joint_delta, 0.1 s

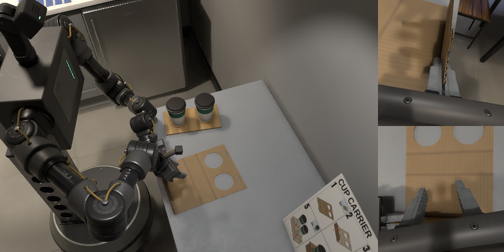R joints 95 49 -107 128 -54 -27 -49, 502 -222 904, 43 27 -86, 51 -86 -1, 46. L joints 21 1 -48 102 -43 -43 -146, 417 -174 816, 28 -81 -52, -95 -32 0, 1. Torso joints 708. Camera 594 -930 2081, -3 61 -79, 100 -3 -7

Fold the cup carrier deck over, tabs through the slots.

R510392502344443602537500 L501500500492498497502499
